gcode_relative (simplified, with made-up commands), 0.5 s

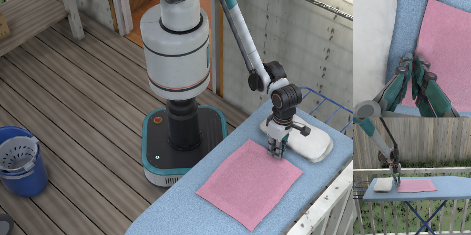R 341 -657 903, -6 -7 -100, -68 -73 10, 8. Camera 83 -1707 2304, -4 66 -75, 100 -1 -7

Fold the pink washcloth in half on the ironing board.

G91 G1 X-11.0 Y-11.5 Z16.4 A13.2 B-12.2 C-1.2 S0.3
